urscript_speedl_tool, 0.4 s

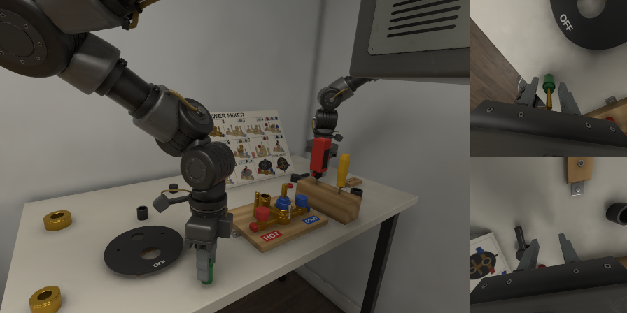R 344 329 940, 0 100 0, 64 0 -77, 40. L -40 348 412, 0 100 0, 20 0 98, 40. Base. Camera 386, 1 29 96, 100 -4 0

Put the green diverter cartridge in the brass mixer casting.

speedl(in_tool([0.000, 0.000, 0.000, 0.00, 0.00, 0.00]), a=5) # right
rq_move(162) # right
speedl(in_tool([0.000, 0.001, 0.001, 0.00, 0.00, 0.00]), a=5) # left
rq_move(209) # left
set_base([0.000, 0.000, 0.000])
